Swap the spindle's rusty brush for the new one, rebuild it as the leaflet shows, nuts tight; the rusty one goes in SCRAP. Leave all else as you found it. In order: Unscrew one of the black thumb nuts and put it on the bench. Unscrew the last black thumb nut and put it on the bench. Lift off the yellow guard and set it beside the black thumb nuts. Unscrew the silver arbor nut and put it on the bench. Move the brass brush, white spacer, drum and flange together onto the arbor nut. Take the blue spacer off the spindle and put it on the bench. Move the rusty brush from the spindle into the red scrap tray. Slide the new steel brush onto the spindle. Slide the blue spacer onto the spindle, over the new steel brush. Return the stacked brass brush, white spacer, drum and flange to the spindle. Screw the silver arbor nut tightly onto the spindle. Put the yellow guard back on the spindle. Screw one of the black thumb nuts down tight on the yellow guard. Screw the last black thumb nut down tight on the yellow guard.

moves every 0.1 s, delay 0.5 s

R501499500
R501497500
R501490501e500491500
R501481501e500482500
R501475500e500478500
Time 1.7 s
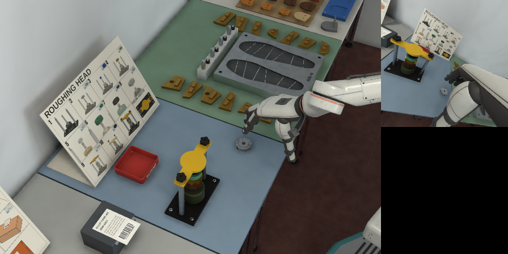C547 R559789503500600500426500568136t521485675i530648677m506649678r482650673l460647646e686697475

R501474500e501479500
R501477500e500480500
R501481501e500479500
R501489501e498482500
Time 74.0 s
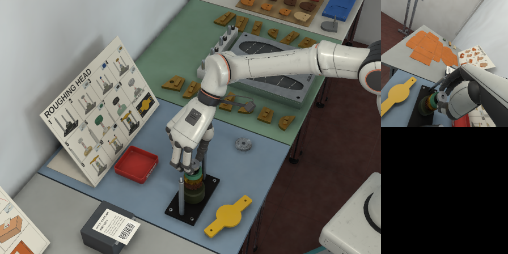C547 R504793487500600502440501420028t520543676i534593678m508592678r485561579l469559572e611692476

R501497499500486497500t502514496i498491497
R502495499
hold
hold
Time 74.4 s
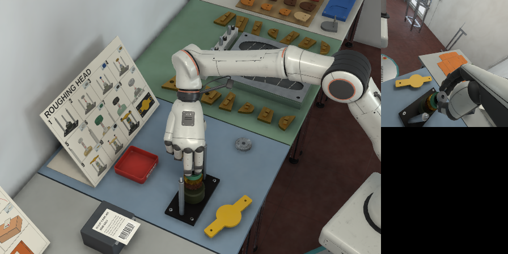C547 R504793488499600501503501400028t520543676i534592678m508592678r485561579l469559572e594704483

hold
hold
R502493500
R503487501500502500500
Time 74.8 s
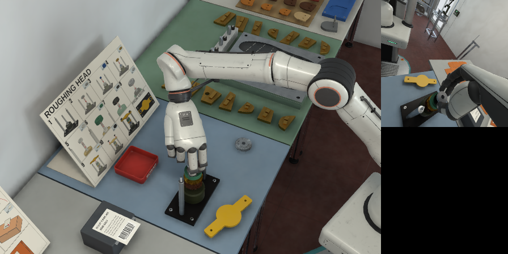C547 R504792487501600500522500402028t520542676i533592678m508591677r485561579l469559572e587711483

R506477503500506501500
R510471507500510501500
R520471514500515500500
R529477520500519500500
R536485526500521500500
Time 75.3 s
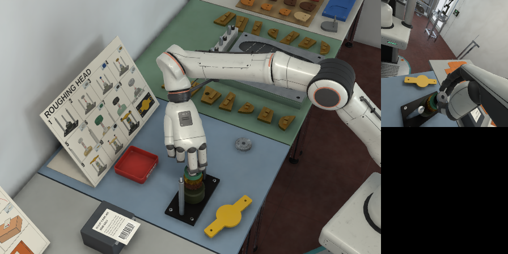C547 R504791487501600500521500402028t520542676i533592678m508591677r485561579l469559572e587711483

R539493528500521500500
R537503526500520500500
R534512524500519500500
R529524521500519500500
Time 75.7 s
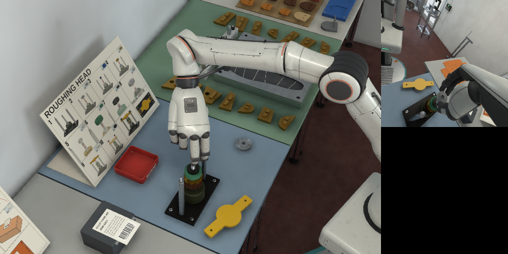C547 R508781491501600501506500400028t521542676i533592678m508591677r485561579l469559572e595704483

R525535517500520500500
R520544513501520500500
R515548510501518500500
R510549506501516500500
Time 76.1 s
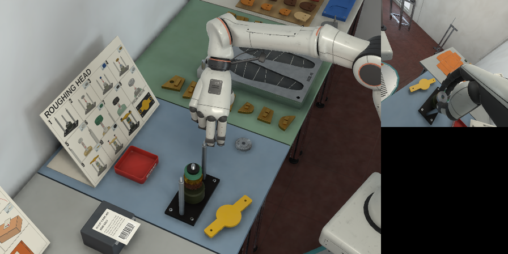C547 R523778502501600500475500403028t521542676i533592678m508591677r485561579l469559572e612693482

R507549504501515500500
R506550502501514501500
R505550502501513501500
R503543501502511501500
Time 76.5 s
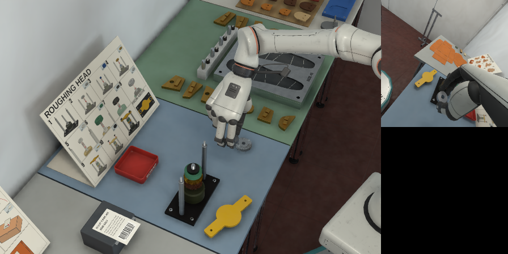C547 R534793510501600499447500415028t521542676i533592678m508591677r485561579l469559572e621689482

R501533500502508502500
R500522499501504502500
R500511499t502512497i499494498m500496498
R500504499t501504499i500498499m500499499
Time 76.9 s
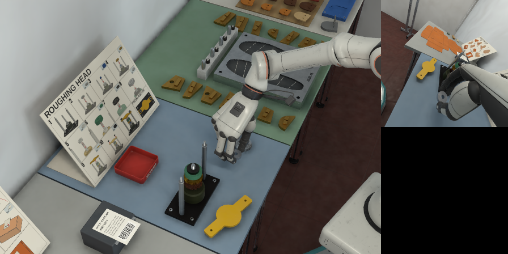C547 R537815512502600499428501431028t521542676i533592678m508591677r485561579l469559572e620691485

Rt500499500i500501500m500501500
Rt499498500i500501500m500501500
Rt499498500i500502500m500502500
Rt500498500i500502500m500503500
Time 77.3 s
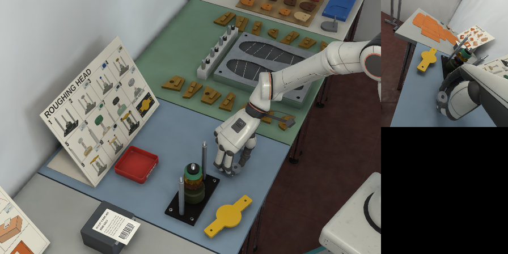C547 R538830513502600499419501441028t521542676i533592678m508591677r485561579l469559572e616693489

Rt500497500i500503500m500504500
Rt500496500r500499501l500499501
Rr500498506l501497504
R501498500t501498500r500498505l501497508
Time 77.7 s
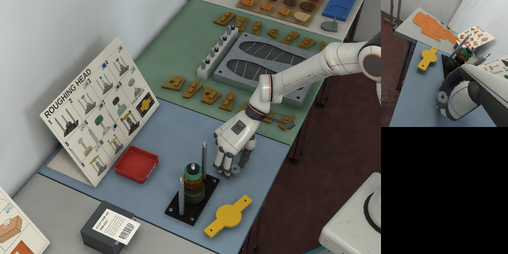C547 R538831513501600500420500440032t521540676i534594678m508592677r485561579l469559572e616694489

R501493500r500498509l500499506
R501485500m501501500l501500503
R501471499r500500505l501500502
R500458499r500500503l501500502
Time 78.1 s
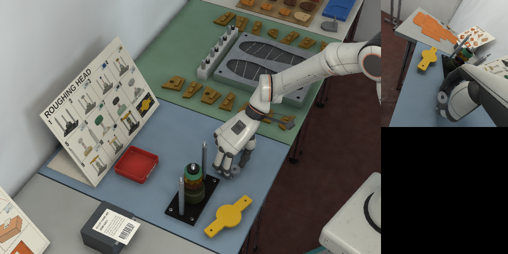C547 R538831513501600500420500440038t520537676i534597678m508596677r485561579l469559573e616694489

R499449498500501500500r500500503l500500502
R498445497r500500503l500500502
R495443496500502499500r500500502l501500502
R492445494500503499500t500496500i500504500m500504500
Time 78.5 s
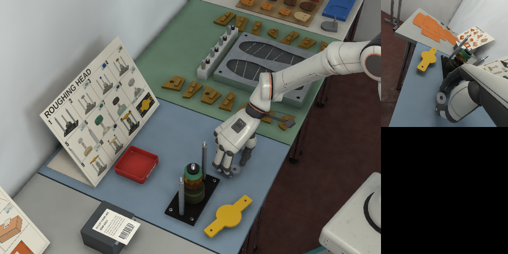C547 R538829513501600500420500440040t521535676i534597678m508597677r486558588l469556580e617693488

R488446490499505499500t500491500i500510500m500509500l501499501
R484450487499506499500t500488500i500512500m500512500l500499501
R477459482500508500500
R472469478500510500500
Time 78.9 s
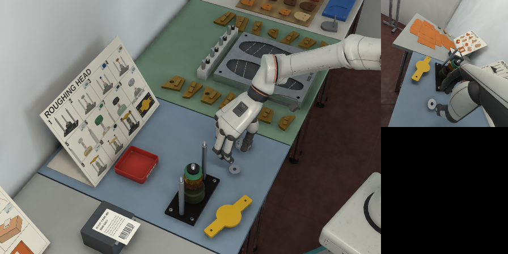C547 R537808512500600500419500441041t521535676i534597678m509598677r486557593l469556582e626687479

R466483474500512500500
R461494471500515501500
R461506470500516501500
R464515471500516502500
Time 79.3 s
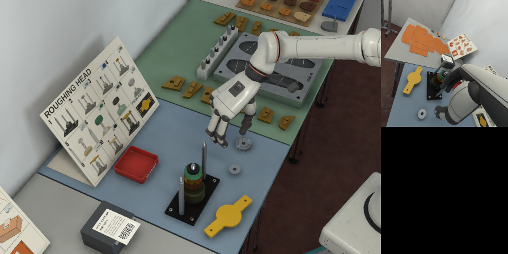C547 R532785508501600500415501447057t521527676i534606678m509606677r486557594l470555584e633684471

R473524478500514502500
R484531486500511502500
R493538494500507502500
R499541498
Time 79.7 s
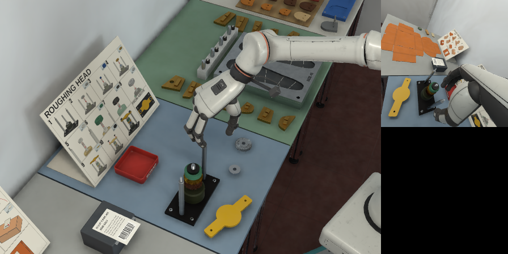C547 R517777497502600500407502464066t521523676i534610678m509610677r486557594l469555584e633684468

R502540501500501502500
R502537501
R502526501
R503515501t500504500i500498500m500498500
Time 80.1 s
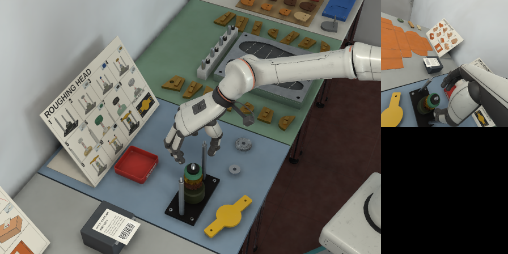C547 R505786488502600500401502484066t521523676i534610678m509611677r486557594l469555584e627685467

R502506501t500510500i500492500m500492500
Rt500513500i500489500m500489500
Rt500510500i500489500m500489500
Rt500503499i499499500m499500500
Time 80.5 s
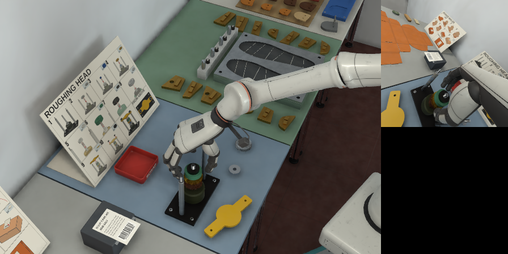C547 R504803487501600500401501486066t521523676i534610678m509611677r486557594l469555584e621687469

Rt501515497i499495499m499496498r500500496l501501497
Rt502527493i498490497m499491496l501501496
Rt503528493i499487497m500489496r500500496
Rt503529493i499484497m500486496r500500496l501501496
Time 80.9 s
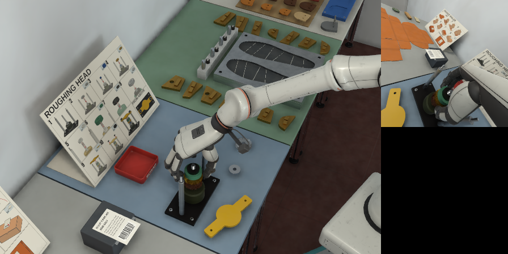C547 R504807487501600500401501486052t521530677i534604678m509604678r486557594l469555584e619688470

R501497500r500500496
R501493500i498484497r500501496l501501497
R501486500r500501496l500501497
R501476500
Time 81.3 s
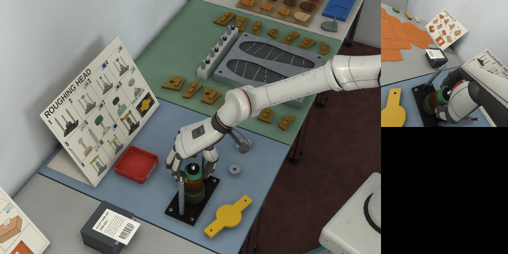C547 R504807487501600500401501486049t521532676i534603678m509603677r486557591l470556582e619688470

R502467500r500501496l500501497
R502461500
R502461501r500501497l500501497
R506464504
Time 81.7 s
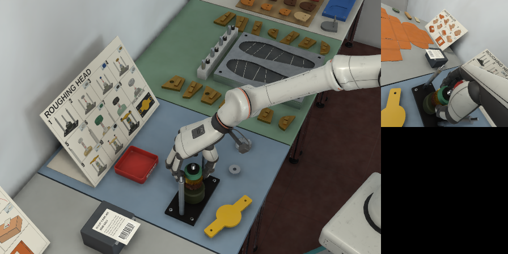C547 R504807487501600500401501486048t521533676i534603678m509602677r486557586l470557578e620687469

R513467509500501500500r499502498
R523473516
R531479522500501500500
R538487527500502499500
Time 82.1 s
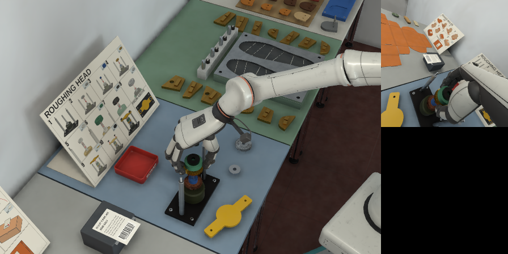C547 R504794487500600500401500486048t521532676i534603678m509602677r486559582l469559574e625686468

R540495529
R539505528500501499500
R536514527500502499500
R530527521
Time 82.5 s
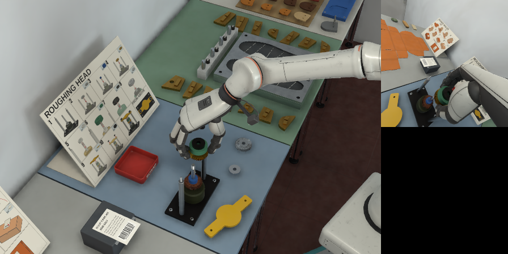C547 R509781491499600500401500487048t521533676i534603678m509602677r486560580l469559572e634684465

R525537518500502499500
R518544513
R514548510500501499500
R509550506501501499500
